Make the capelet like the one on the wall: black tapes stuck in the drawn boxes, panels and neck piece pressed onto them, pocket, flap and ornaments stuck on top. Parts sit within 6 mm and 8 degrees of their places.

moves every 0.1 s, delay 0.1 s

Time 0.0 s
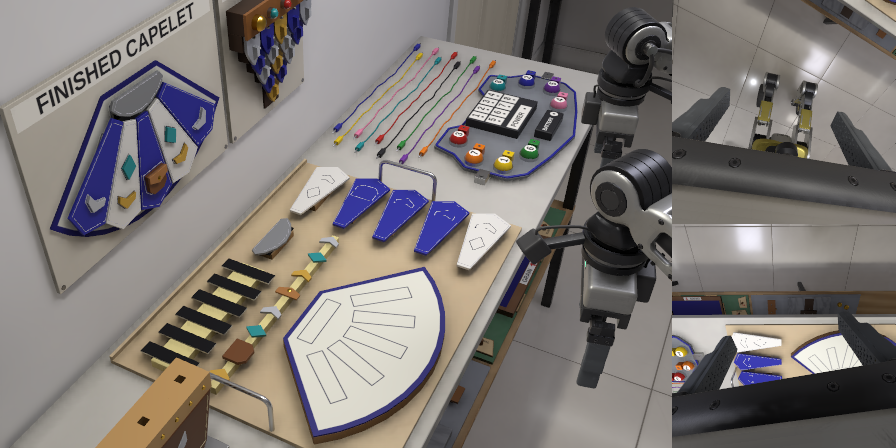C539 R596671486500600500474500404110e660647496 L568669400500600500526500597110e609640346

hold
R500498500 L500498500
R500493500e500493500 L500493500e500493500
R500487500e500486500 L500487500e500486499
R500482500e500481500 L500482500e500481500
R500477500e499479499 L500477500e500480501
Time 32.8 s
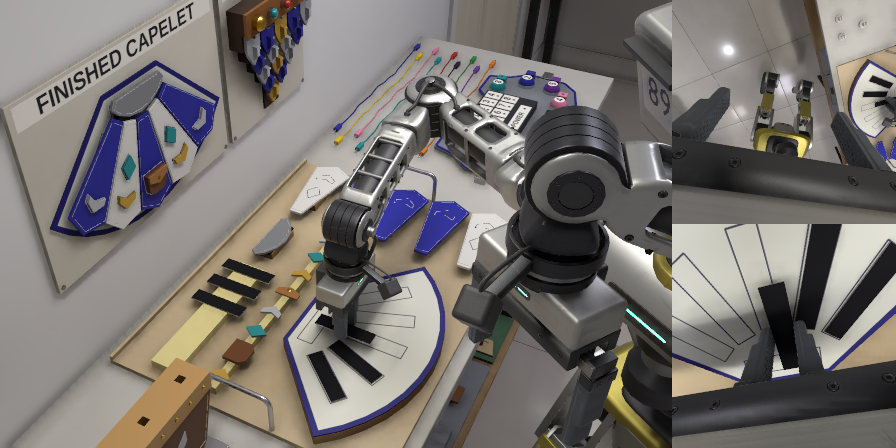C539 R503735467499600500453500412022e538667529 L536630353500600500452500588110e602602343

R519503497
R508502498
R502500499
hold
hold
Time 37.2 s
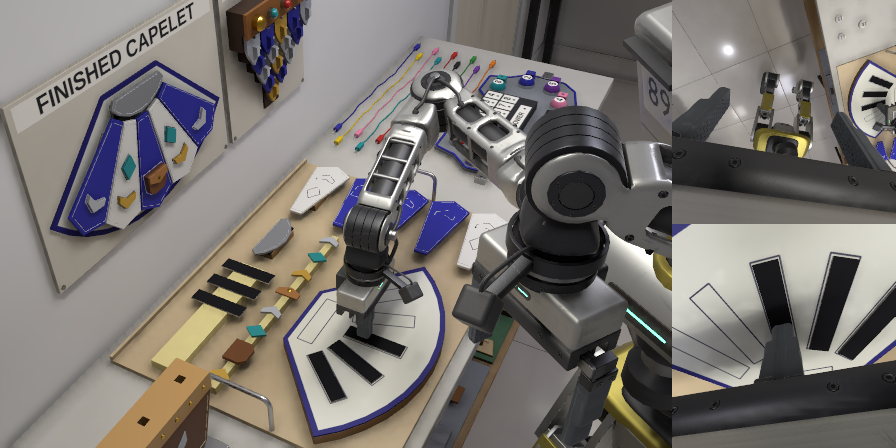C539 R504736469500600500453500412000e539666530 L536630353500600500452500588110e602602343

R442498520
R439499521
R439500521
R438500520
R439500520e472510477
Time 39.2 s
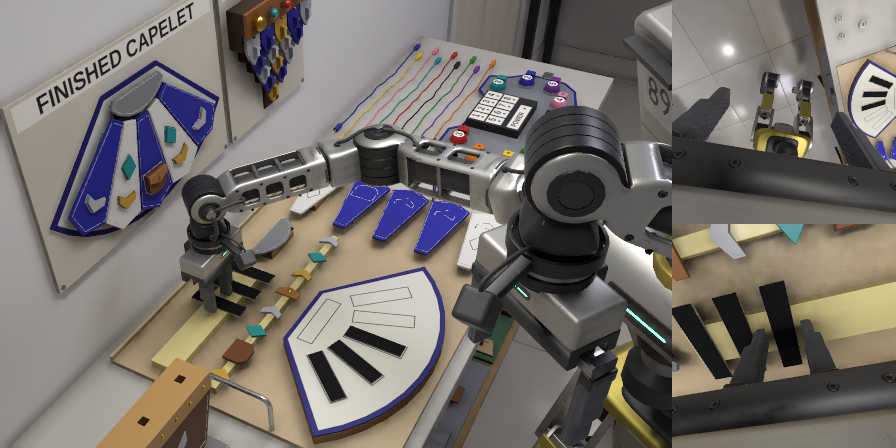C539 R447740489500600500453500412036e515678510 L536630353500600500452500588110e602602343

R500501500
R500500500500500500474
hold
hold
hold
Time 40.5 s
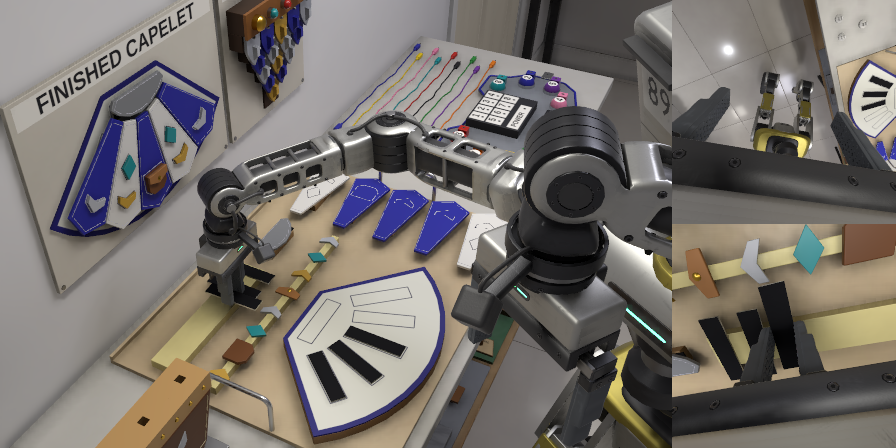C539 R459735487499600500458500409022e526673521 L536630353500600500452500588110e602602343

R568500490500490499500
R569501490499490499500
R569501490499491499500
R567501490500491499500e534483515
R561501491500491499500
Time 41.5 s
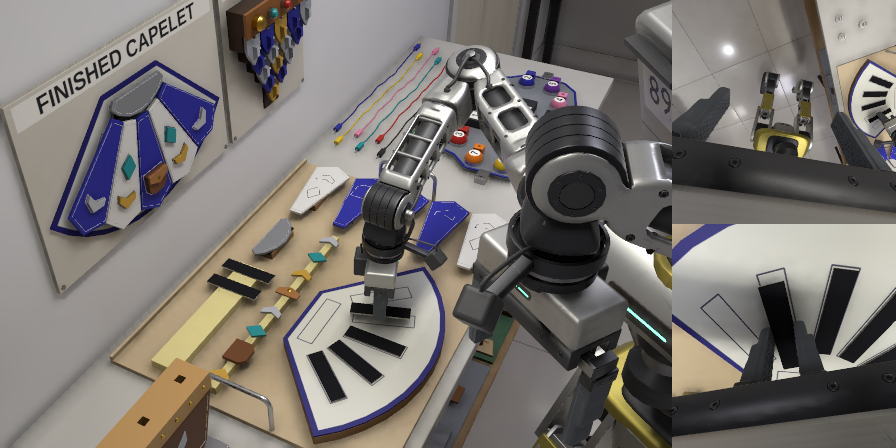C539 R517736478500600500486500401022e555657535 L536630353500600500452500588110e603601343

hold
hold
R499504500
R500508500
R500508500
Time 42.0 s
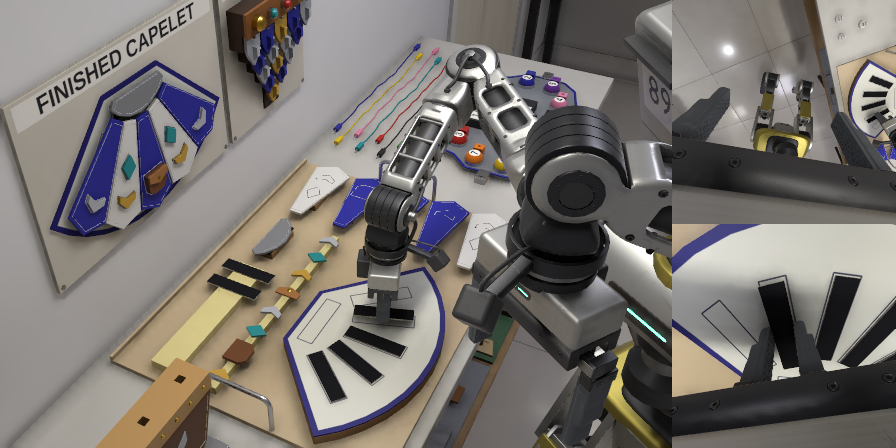C539 R517737478500600500486500401022e554658535 L536630353500600500452500588110e603601343

R500506500
R500504500
R500502500500500500510
R500500500500500500509
R500500500
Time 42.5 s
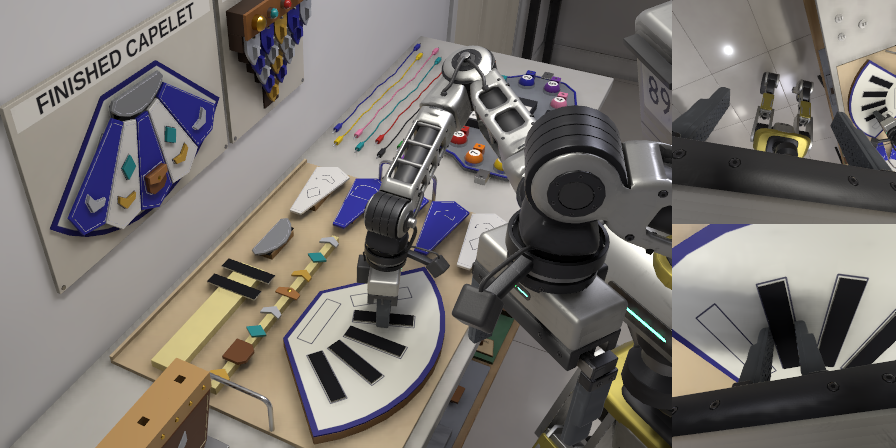C539 R517739478500600500486500401031e553658535 L536630353500600500452500588110e603601343

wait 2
R500498500
R500496500
hold
R500499500
R500499500500500500468
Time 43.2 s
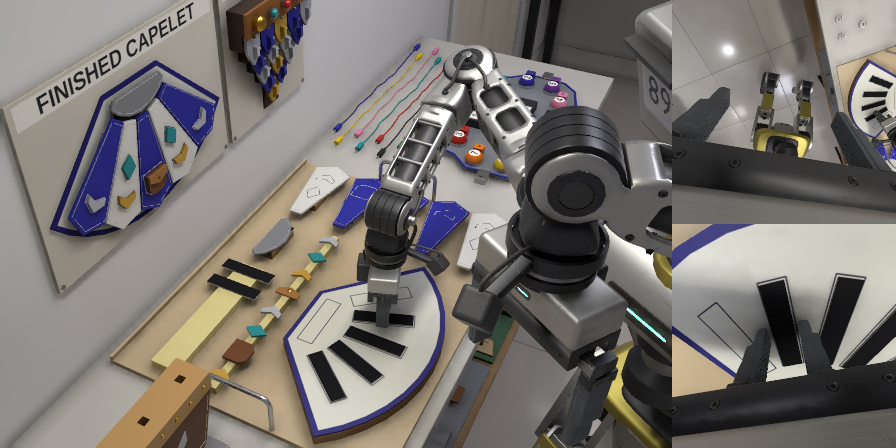C539 R517738478500600500486500401031e553658535 L536630353500600500452500588110e603601343

hold
hold
hold
R500501500
R500502500
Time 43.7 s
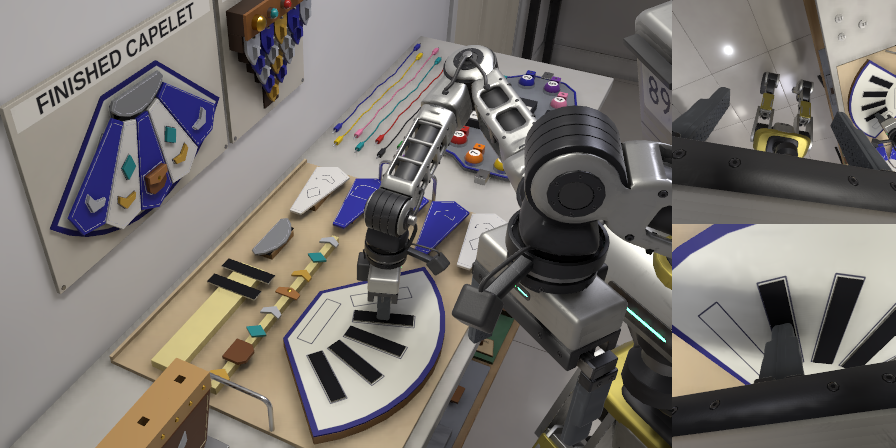C539 R517738478500600500486500401000e554658535 L536630353500600500452500588110e603601343

R500504500
R500504500
R500503500
R500500500
R500498500
R496497500
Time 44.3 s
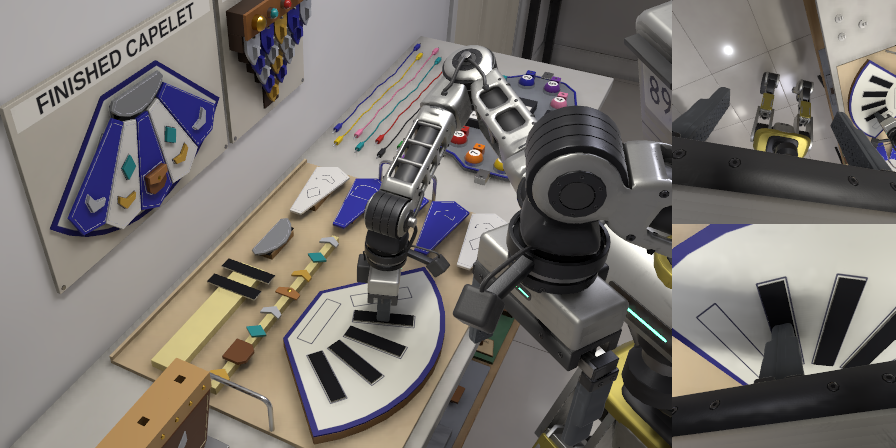C539 R517739478500600500486500401000e553658535 L536630353500600500452500588110e603601343

R493498501
R495501501
R498503500
R500504500
R500504500
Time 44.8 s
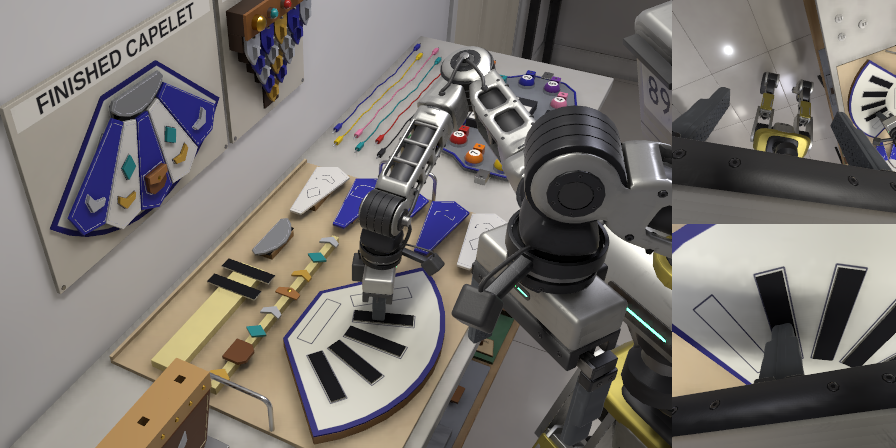C539 R515739479500600500486500401000e552658535 L536630353500600500452500588110e603601343

hold
hold
R499498501
R494492502500501500500
R479489507500503500500
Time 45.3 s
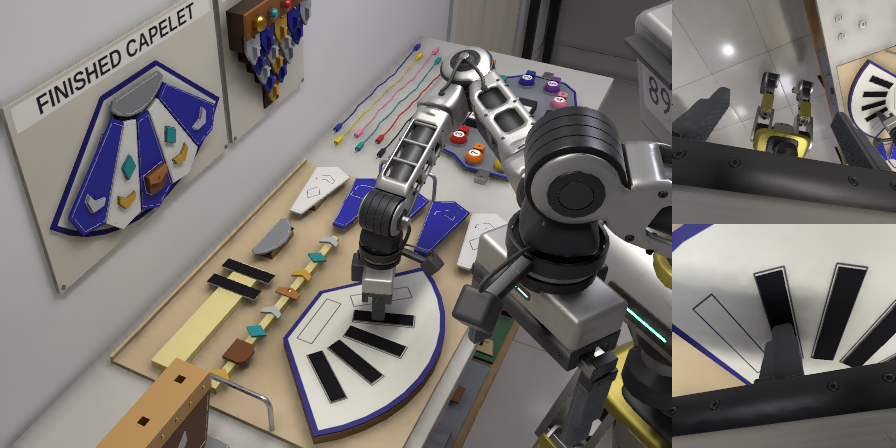C539 R514737479500600500485500401000e552658535 L536630353500600500452500588110e603601343

R463491512500506500536
R450495516500508500500
R443498518500509500500
R440500518500509500500
R440500519500510501500
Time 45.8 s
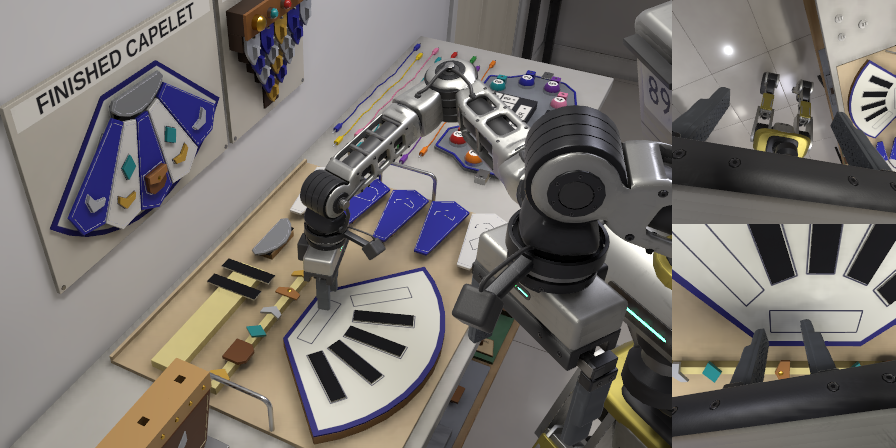C539 R487735488501600500471500404036e542664531 L536630353500600500452500588110e603601343

R440500519500510501500
R441500519500509501500
R446500517501508501500
R454500515501507501500
R467501511501505501500
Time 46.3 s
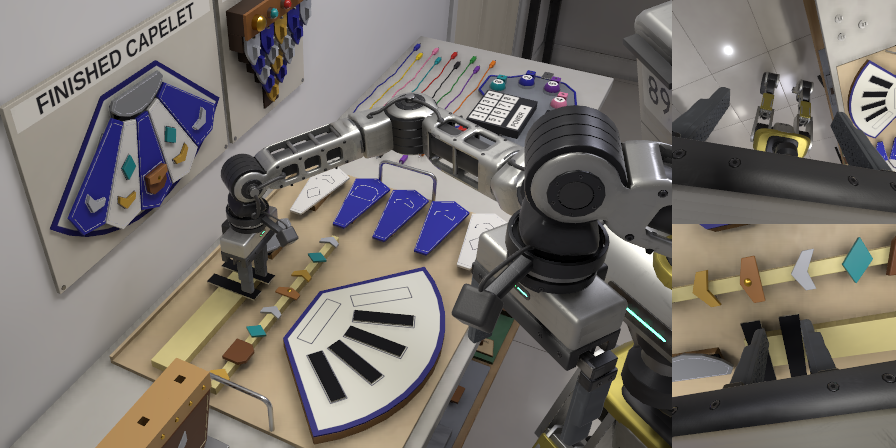C539 R457735498500600499456500410036e525674521 L536630353500600500452500588110e603601343

R480501507501503501500
R491500503
R497500501500501500500
hold
hold
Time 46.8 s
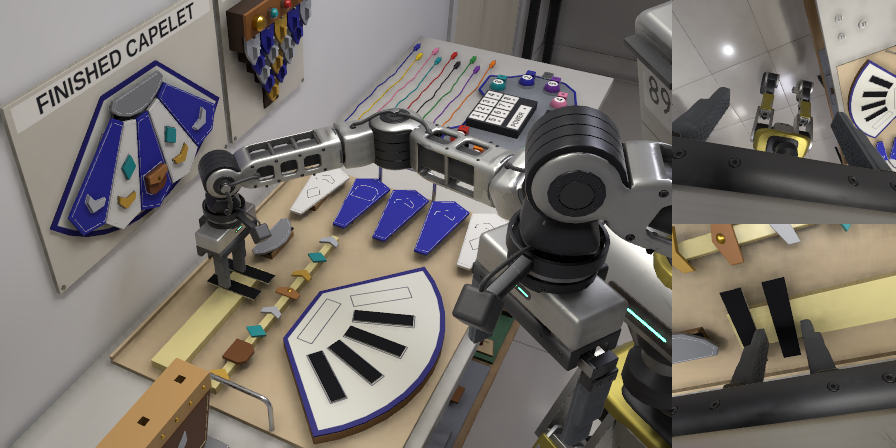C539 R452735499500600499453500412036e522675517 L536630353500600500452500588110e603601343

R500506500
R501511500
R501512500
R500510500
R500507500
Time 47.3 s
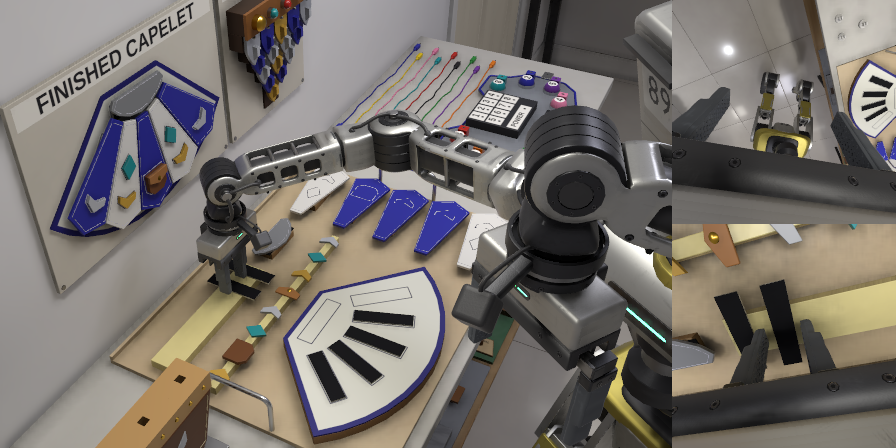C539 R452740499500600500453500412036e522676517 L536630353500600500452500588110e603601343

hold
R499501500
R499500500500500501474
R500500500
hold
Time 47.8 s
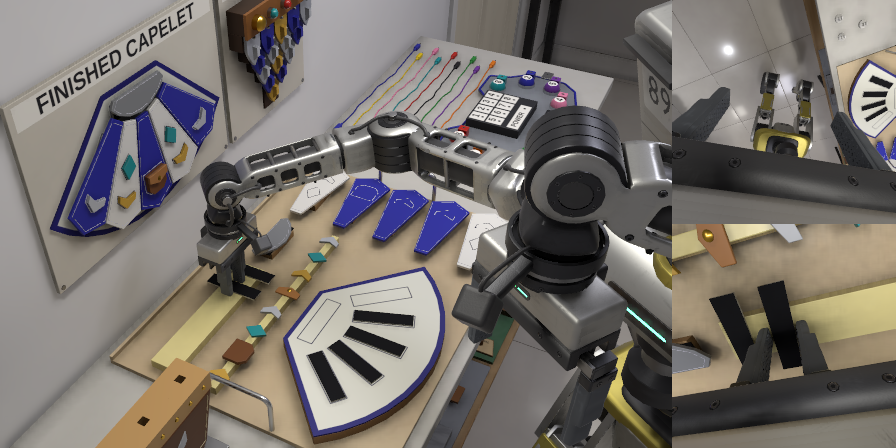C539 R452741499499600500453499412023e522677517 L536630353500600500452500588110e603601343

hold
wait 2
R501494500
R505488499501498500500
R520486497500493500500
R537489496500488500500
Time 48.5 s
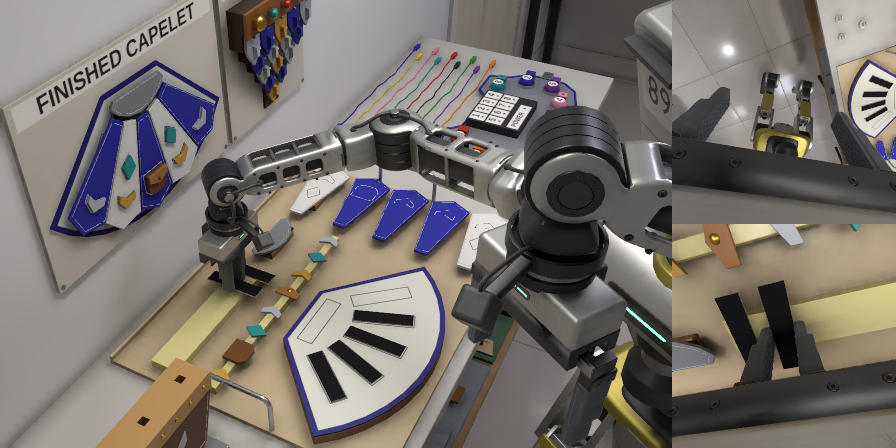C539 R454737499499600500455500411022e525674520 L536630353500600500452500588110e603601343

R551493495500485499500
R559498494500482499500
R563500493499481499500e542477524
R563501493499481499500
R563501493499480499500
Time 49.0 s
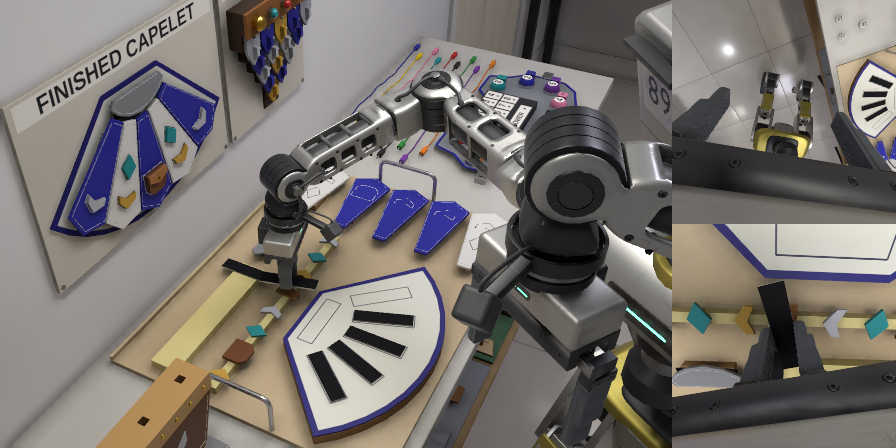C539 R483735496499600500485500401022e546662533 L536630353500600500452500588110e602602343

R562501493500480499500
R556501494500483500500
R548502495500485500500e532485504
R534503496499489499500
R520503497499494499500
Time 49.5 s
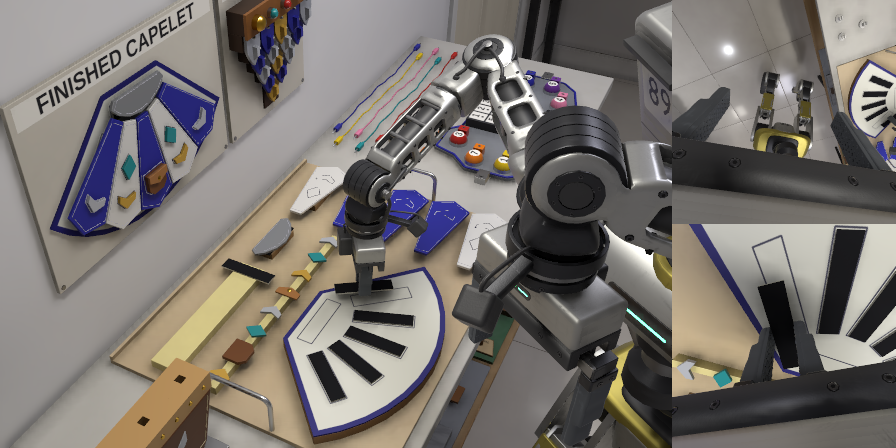C539 R513735492498600500517500401022e564652536 L536630353500600500452500588110e602601343

R509502499500497499500
hold
hold
hold
R500503500
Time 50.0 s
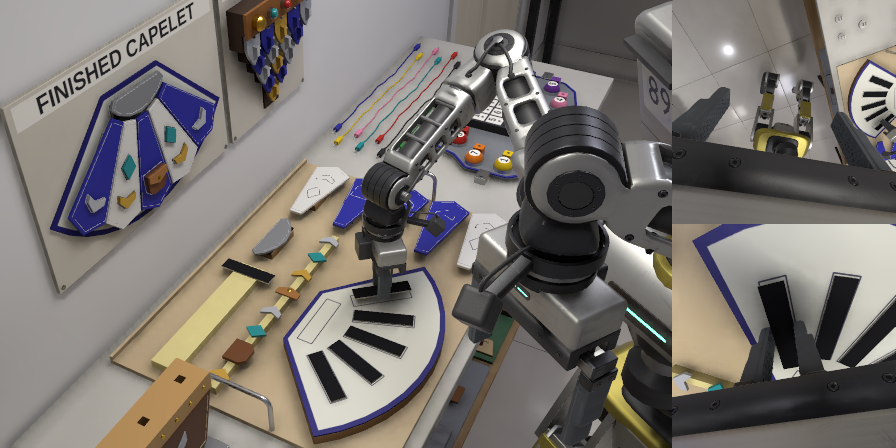C539 R516736492499600500521500402022e565652536 L536630353500600500452500588110e603601343

R500507500
R500507500
R499506500
hold
R500502500500501500510
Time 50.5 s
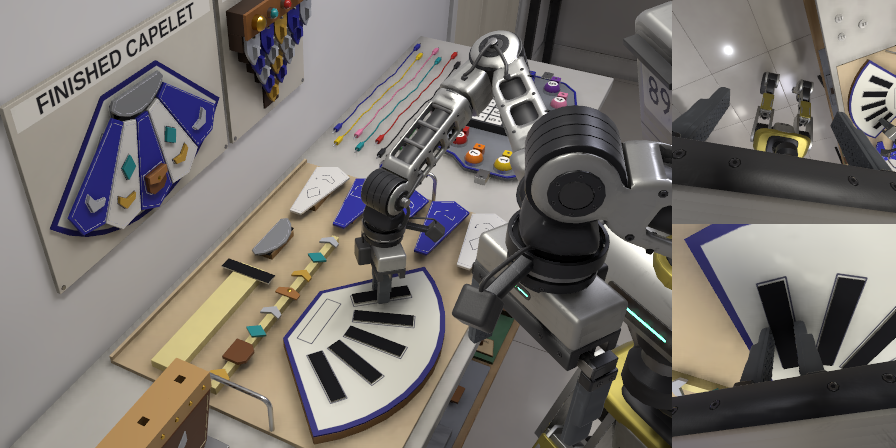C539 R516739492500600499521500402022e564652536 L536630353500600500452500588110e603601343

R500501500500501500509
R500500500
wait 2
R500497500
R501496500501499500500
R501497500
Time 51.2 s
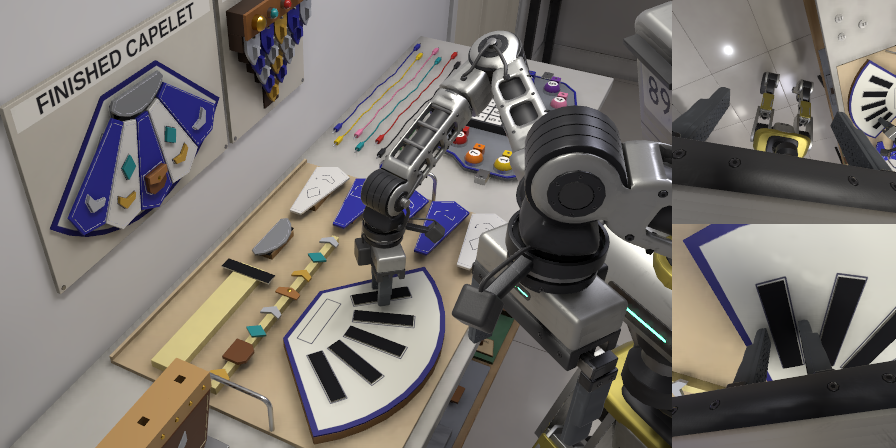C539 R516739492500600500520500402031e564652536 L536630353500600500452500588110e603601343

R500499500500500500500
hold
hold
R500500500500500500468
hold
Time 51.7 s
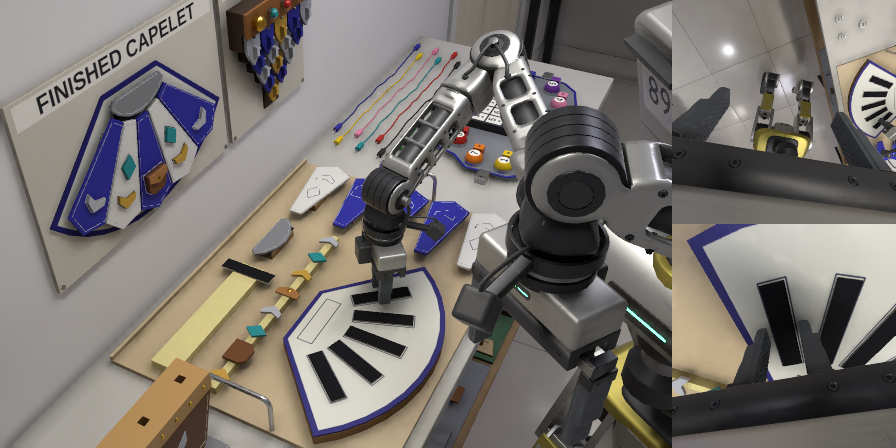C539 R516738492500600500521500402017e564652536 L536630353500600500452500588110e603601343

hold
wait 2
R500501500
R500503500
R500504500
R500504500
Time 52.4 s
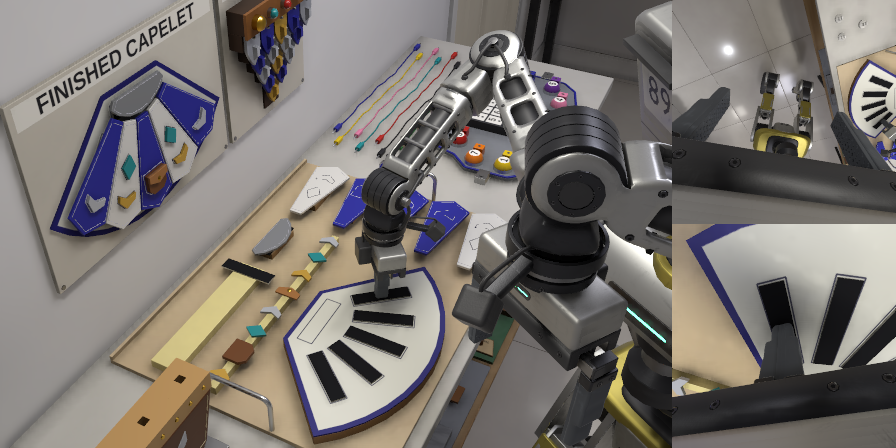C539 R516739492500600500521500402000e564652536 L536630353500600500452500588110e603601343

R500500500
R500497500
R496497499
R493498498
R495501499
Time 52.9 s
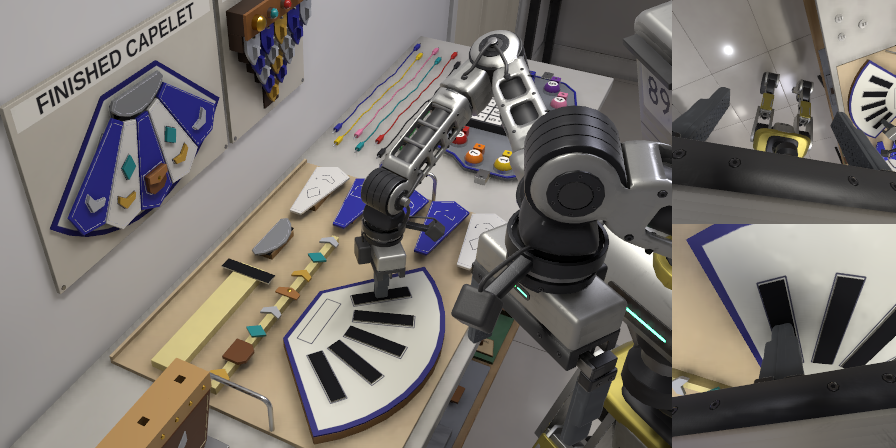C539 R516738492499600500521500402000e563652536 L536630353500600500452500588110e603601343

R498504500
R500504500
R500503500
R500503500
hold
hold
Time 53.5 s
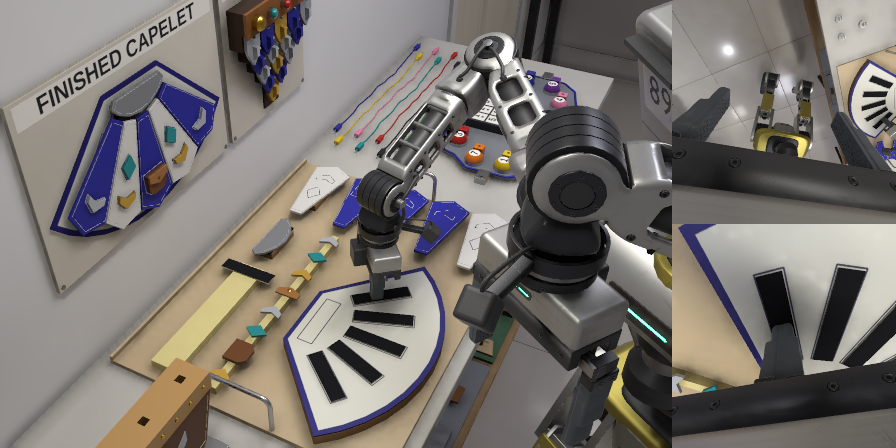C539 R514739491499600500521500402000e562653536 L536630353500600500452500588110e603601343

R500498501
R496492502500502500500
R482489505500507500500
R466491510500512500536
R454495514500516500500e476516497
R448498516500518500500e472520496
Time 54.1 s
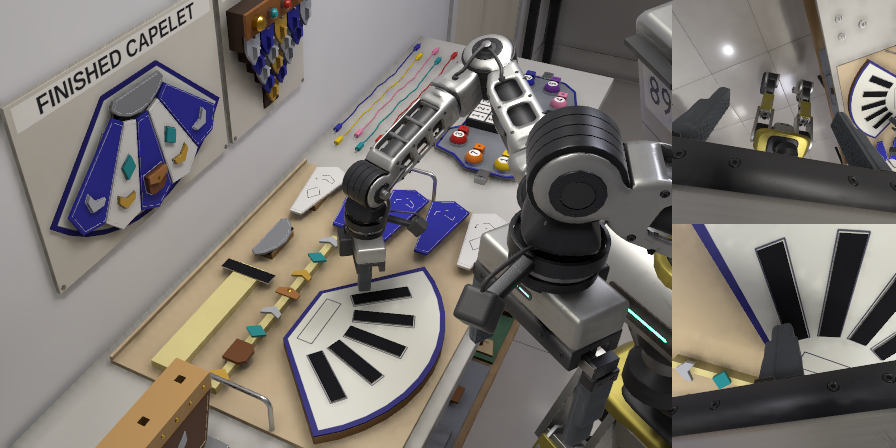C539 R504735495500600500508500400024e556656536 L536630353500600500452500588110e603601343

R446499517500519500500
R445500517500519501500
R445500517500519501500
R446500517501519500500
R451500515501517500500
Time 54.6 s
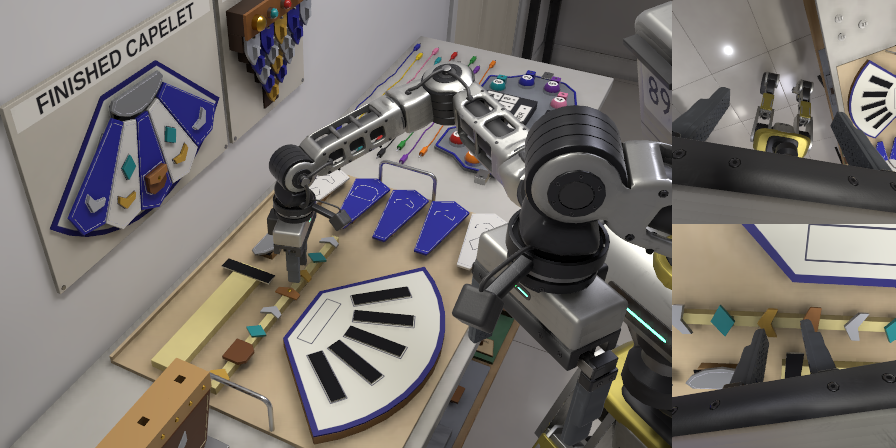C539 R474735504500600500472500404036e538667529 L536630353500600500452500588110e603601343

R459501513500514501500
R471501510500510501500
R482501506501506501500
R491501503501503501500
hold
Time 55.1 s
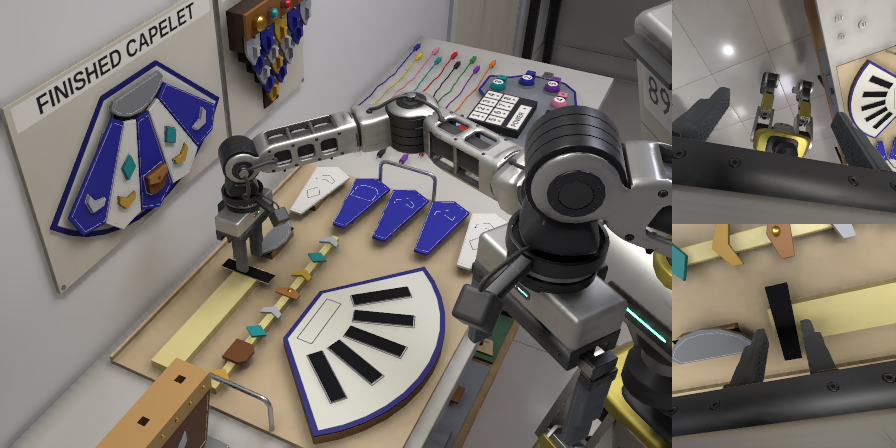C539 R458735509500600500453500412036e528672523 L536630353500600500452500588110e603601343

hold
hold
R500505500
R501511500
R501512500
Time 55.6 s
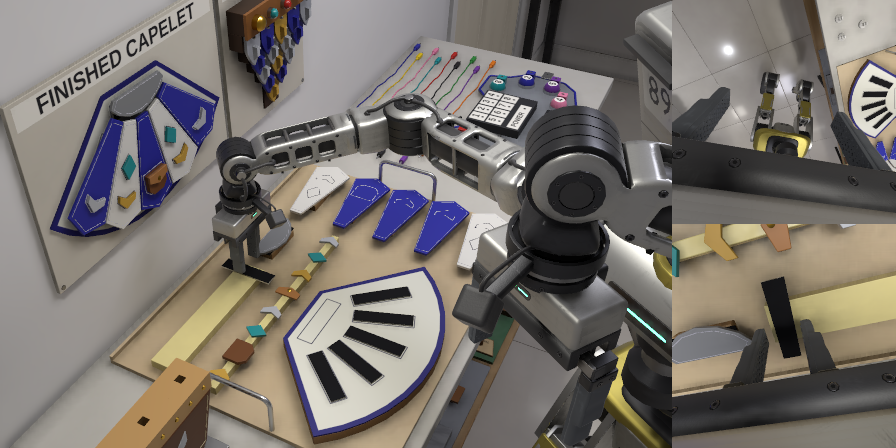C539 R457737510499600500453500412036e528672523 L536630353500600500452500588110e603601343

R500510500
R500507499
R500504499
hold
R500500500500500500474
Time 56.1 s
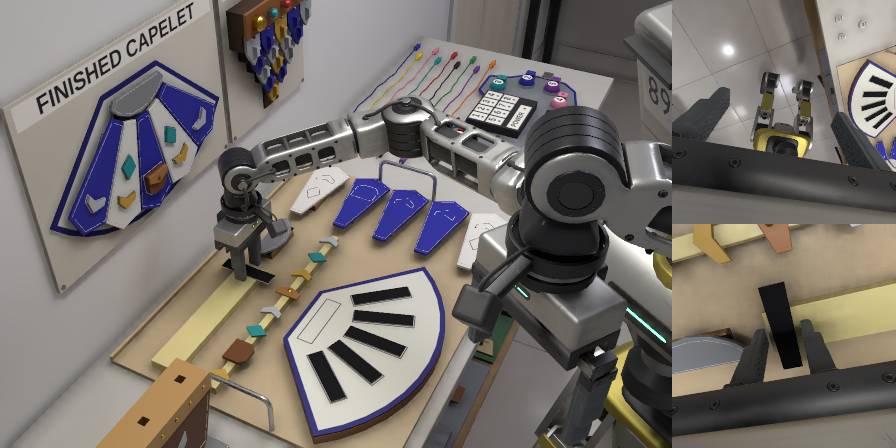C539 R457741509500600500453500412036e528673522 L536630353500600500452500588110e603601343

hold
hold
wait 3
R501493499500501500500
R503487497500505500500
R511486490500516500500
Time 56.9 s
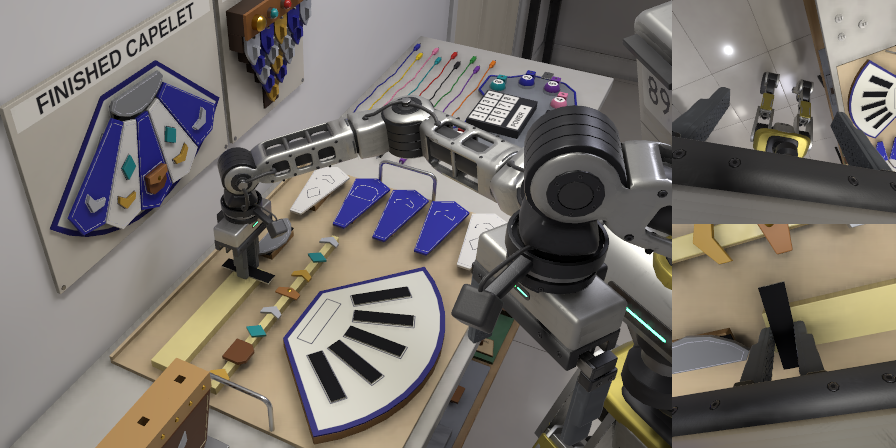C539 R458739509499600500451500413022e528672523 L536630353500600500452500588110e603601343

R520490481500527500500
R527494475500535500500
R530497472500540500500
R531499470499543500500
R531500470499544500500
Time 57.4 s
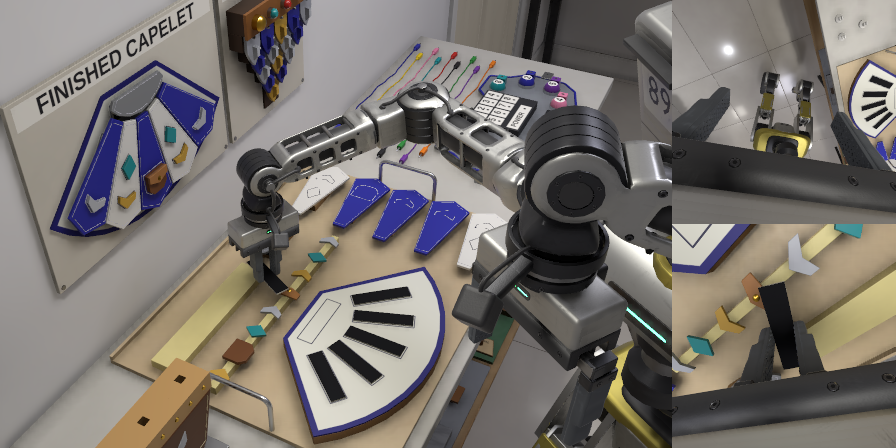C539 R470735497499600501411499455022e536668528 L536630353500600500452500588110e602601343

R531500471500543500500
R530501471500542500500
R527502473499539499500
R523502478499534499500
R517502485500524500500
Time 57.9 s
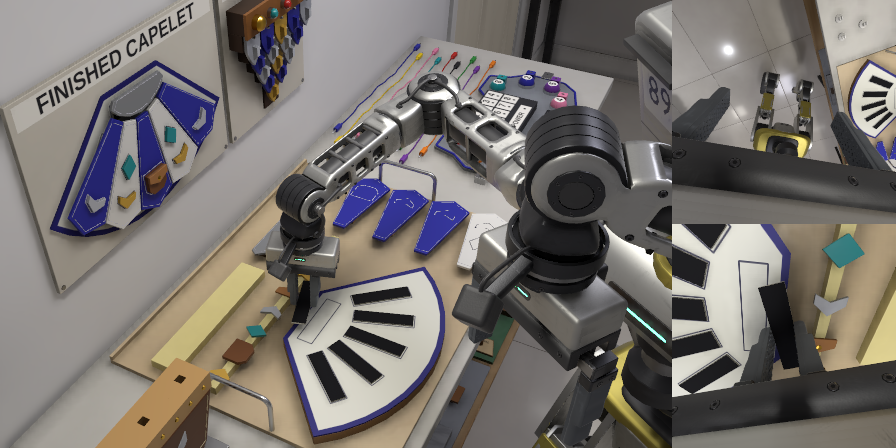C539 R486735481500600501404499530022e538666529 L536630353500600500452500588110e602601343

R510502491500514500500
R504501495500507500500
R501501498
hold
hold
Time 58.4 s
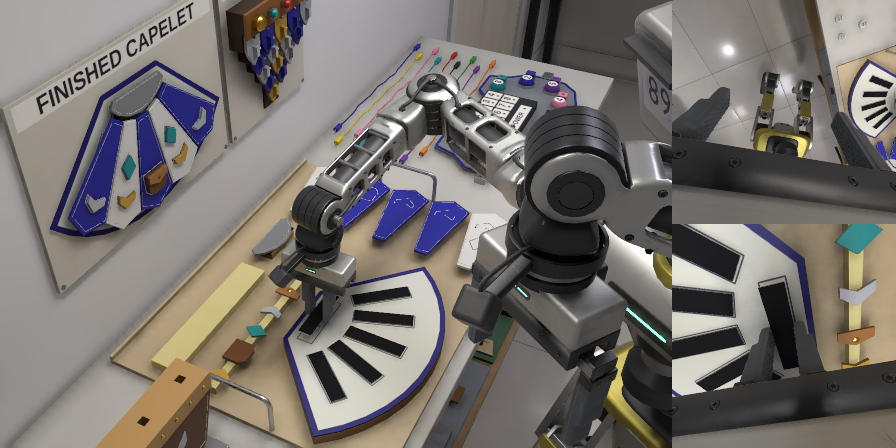C539 R490736478499600501412499547022e538666529 L536630353500600500452500588110e603601343

R500503501
R500507501500500499500
R499508500
R499506499
R500503500
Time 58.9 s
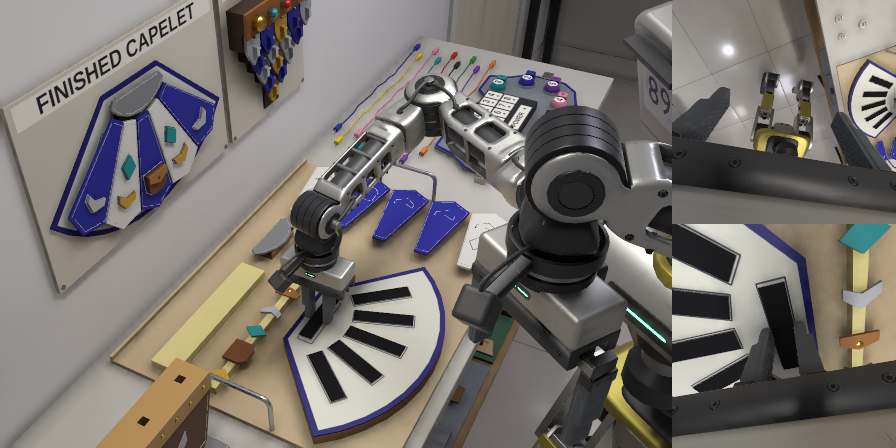C539 R490739478500600501412500547022e537667529 L536630353500600500452500588110e603601343

R500502500500500500510
R500501500500500500509
hold
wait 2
R500498500
R500496500499500500500
